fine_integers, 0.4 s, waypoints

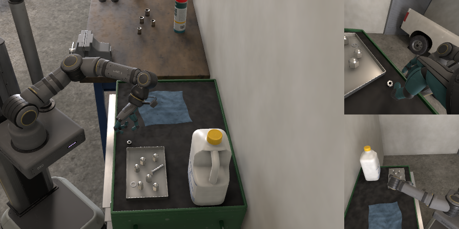R 400 227 52, 28 -14 -95, -43 -90 1, 19, tips 14 17 91, 14 61 92, 5 36 62. Camera 1107 -408 1099, -44 56 -71, 76 65 4
40027,22693,5241,29508,-6618,4707,1942,1366,1681,9097,1361,6137,9203,518,3631,6249

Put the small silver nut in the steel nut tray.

41176,22269,506,28802,-8556,4816,1964,1285,1605,9099,1349,6141,9197,520,3633,6194
